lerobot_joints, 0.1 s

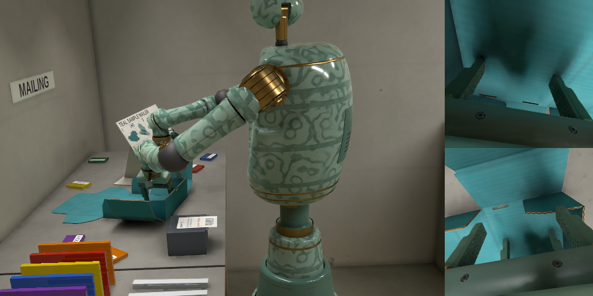R joints 69 13 -81 71 99 -104 -5, 497 -57 87, -1 0 -100, -100 -8 1, 97. L joints 55 15 -73 69 88 -80 -15, 487 25 17, 2 -31 -95, 100 7 0, 90. Torso joints 433. Base. Camera -268 1458 634, 32 -91 -26, -95 -32 -5
{"right_j1.pos": 68.6, "right_j2.pos": 12.8, "right_j3.pos": -80.7, "right_j4.pos": 71.2, "right_j5.pos": 99.2, "right_j6.pos": -104.0, "right_j7.pos": -4.6, "right_grip.pos": 88, "left_j1.pos": 55.3, "left_j2.pos": 14.8, "left_j3.pos": -72.9, "left_j4.pos": 69.1, "left_j5.pos": 87.6, "left_j6.pos": -80.1, "left_j7.pos": -14.6, "left_grip.pos": 81, "t1.pos": 433.0, "forward.pos": 0.0, "left.pos": 0.0, "turn_left.pos": 0.0}

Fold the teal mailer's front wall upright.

{"right_j1.pos": 67.8, "right_j2.pos": 12.3, "right_j3.pos": -80.6, "right_j4.pos": 69.6, "right_j5.pos": 96.7, "right_j6.pos": -101.9, "right_j7.pos": -6.3, "right_grip.pos": 88, "left_j1.pos": 54.4, "left_j2.pos": 13.7, "left_j3.pos": -73.2, "left_j4.pos": 66.5, "left_j5.pos": 87.0, "left_j6.pos": -78.9, "left_j7.pos": -16.5, "left_grip.pos": 82, "t1.pos": 432.0, "forward.pos": -0.2, "left.pos": 0.1, "turn_left.pos": 0.0}
